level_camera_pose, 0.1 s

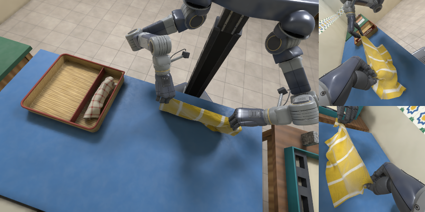R 87 607 342, 1 100 1, 28 1 -96, 0, tips 16 38 125, 21 51 126, 5 46 125, -13 47 122, -27 49 109. L 388 607 242, 0 100 1, 96 0 -27, 0, tips 14 -37 125, 21 -50 125, 4 -48 126, -13 -47 122, -28 -49 109. Base. Camera 817, 8 89 44, 100 -9 0
R522652335501600501528501404000t500500500i500500500m500500500r500500500l500500500 L597652311500600501596500473000t500500500i500500500m500500500r500500500l500500500 B500500500

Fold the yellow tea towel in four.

R518658326500600500523500403000t501519493i499489496m500497498 L594658301499600498596500473000t502483494i499508497m501505497r500499500
